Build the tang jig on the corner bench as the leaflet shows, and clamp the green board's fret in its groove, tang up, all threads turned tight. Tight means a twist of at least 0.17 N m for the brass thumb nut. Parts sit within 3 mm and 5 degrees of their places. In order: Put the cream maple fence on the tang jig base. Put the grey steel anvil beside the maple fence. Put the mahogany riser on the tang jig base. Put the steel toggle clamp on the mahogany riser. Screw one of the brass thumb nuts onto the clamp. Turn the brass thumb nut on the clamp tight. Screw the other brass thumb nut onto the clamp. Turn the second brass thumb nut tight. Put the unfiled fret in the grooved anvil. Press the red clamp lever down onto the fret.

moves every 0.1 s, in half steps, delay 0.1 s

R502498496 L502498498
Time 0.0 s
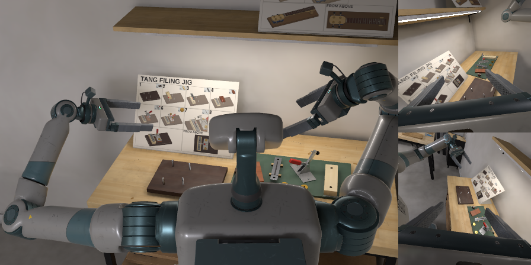C533 R547667514443565550553482583128e629675530 L441701584586534538538508408128e360726491

B500503498
B499510493
R500500498 B499520485
B499530478
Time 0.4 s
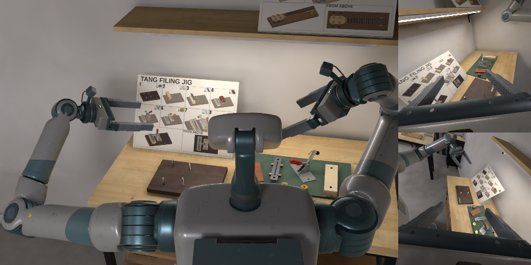C533 R547667513443565551554482582128e628674529 L441701585586534537536508407128e359726492

B499539472
L494500498 B498547466
B498554460
B499560456
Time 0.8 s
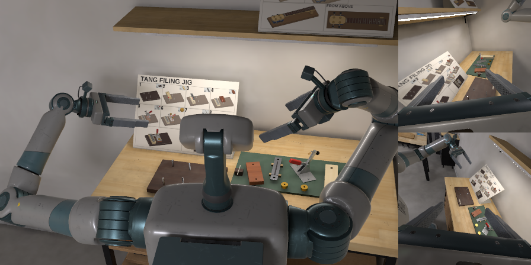C533 R536667510448565556561482577128e620675520 L438701591589534529528508404128e349726505

B499564453
B499567450
B499569449
B499569449
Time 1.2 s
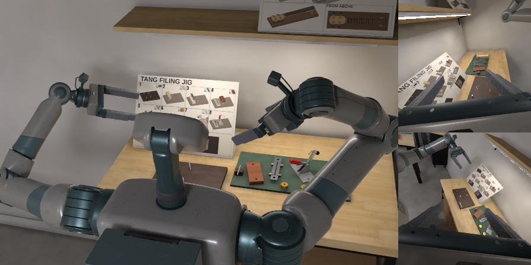C533 R520667508457565563571482568128e605675505 L434701601593534516514508401128e335726528

B499567451
B499564453
B499559456
B498553460
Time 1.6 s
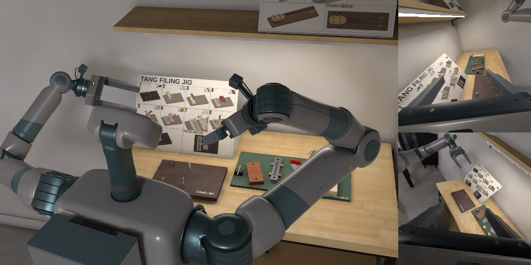C533 R503667508466565568580482557128e587675493 L431701613594534502499508400128e323726555

B498546466
B499538472
R502498494 B499529478
B499520485
